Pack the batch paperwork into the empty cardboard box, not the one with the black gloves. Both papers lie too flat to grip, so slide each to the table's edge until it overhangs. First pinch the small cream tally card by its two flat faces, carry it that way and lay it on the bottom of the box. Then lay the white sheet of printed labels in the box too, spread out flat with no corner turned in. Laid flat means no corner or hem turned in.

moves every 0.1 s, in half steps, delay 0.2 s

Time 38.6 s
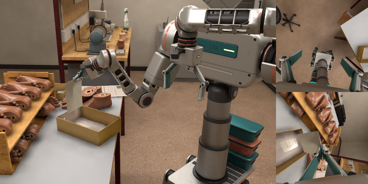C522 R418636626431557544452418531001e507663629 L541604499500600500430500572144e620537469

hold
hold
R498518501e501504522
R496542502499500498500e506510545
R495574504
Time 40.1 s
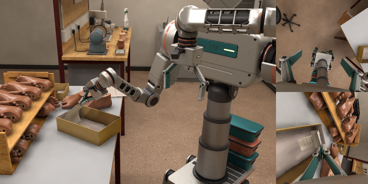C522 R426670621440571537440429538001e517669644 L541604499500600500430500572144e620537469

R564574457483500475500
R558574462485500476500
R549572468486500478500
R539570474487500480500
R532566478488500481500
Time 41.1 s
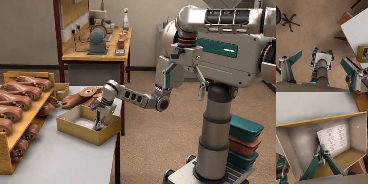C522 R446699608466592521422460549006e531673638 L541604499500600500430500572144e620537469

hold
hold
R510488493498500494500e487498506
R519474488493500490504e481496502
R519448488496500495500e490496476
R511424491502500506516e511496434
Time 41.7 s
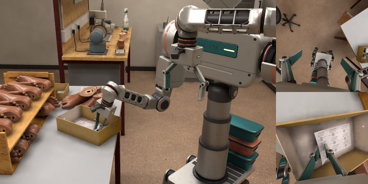C522 R447701608469593520421463550020e532673638 L541604499500600500430500572144e620537469

R501400497511500515500e529490391
R488388507515500520540e524484385
R467388525515500520540e495480413
R447398538514502518540e461478451
R431406547514502518540e443478470
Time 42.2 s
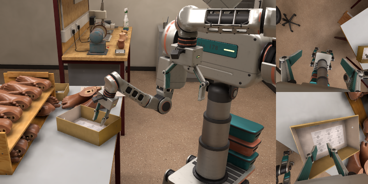C522 R449687606466592520422461549040e534672624 L541604499500600500430500572144e620537469

R427412549513502516540e437476481
R438426542511500515540e445480489
R451440532507500512540e455484498
R470464522505500507529e473492503
Re486496504
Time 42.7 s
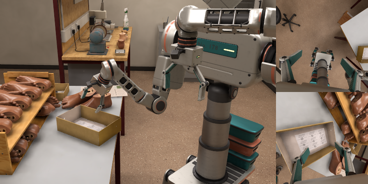C522 R436665615454584529429446545115e524667616 L541604499500600500430500572144e620537469

hold
R500500500501500502500
hold
hold
hold
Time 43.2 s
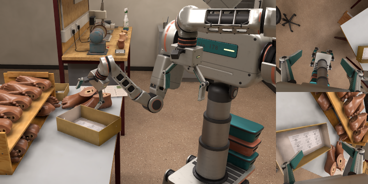C522 R432661617452582531431443544143e520666616 L541604499500600500430500572144e620537469

hold
hold
hold
hold
hold
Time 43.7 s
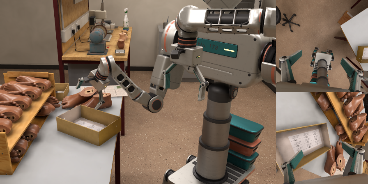C522 R432661617451582531431442544143e520666617 L541604499500600500430500572144e620537469

hold
hold
hold
hold
hold
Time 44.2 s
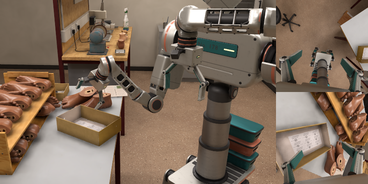C522 R432661617451582531431443544143e520666617 L541604499500600500430500572144e620537469

done
